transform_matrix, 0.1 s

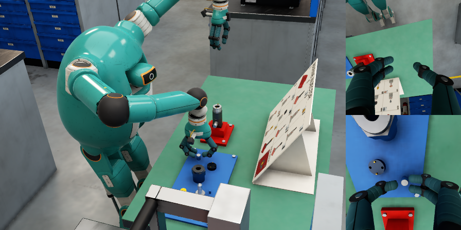R 431 -211 926, 1 -1 -100, -100 -2 -1, 20, tips 0 -19 129, 12 18 131, -12 18 131. L 394 232 1155, 0 -1 -100, 25 97 -1, 42, tips 0 30 146, 12 -29 147, -12 -30 147. Base. Camera 787 -1260 1849, -32 76 -56, 94 34 -7
right matrix: 0.023 -1.000 0.011 0.431 -1.000 -0.023 -0.015 -0.211 0.015 -0.011 -1.000 0.926; gripper: 0.020; thumb: 0.000 -0.019 0.129; index: 0.012 0.018 0.131; middle: -0.012 0.018 0.131
left matrix: -0.967 0.254 0.000 0.394 0.254 0.967 -0.006 0.232 -0.002 -0.006 -1.000 1.155; gripper: 0.042; thumb: 0.000 0.030 0.146; index: 0.012 -0.029 0.147; middle: -0.012 -0.030 0.147
base: 0.000 0.000 0.000

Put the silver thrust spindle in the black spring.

right matrix: 0.023 -1.000 0.012 0.431 -1.000 -0.024 -0.014 -0.211 0.015 -0.012 -1.000 0.916; thumb: 0.000 -0.019 0.130; index: 0.012 0.017 0.131; middle: -0.012 0.017 0.131
left index: 0.012 -0.028 0.147
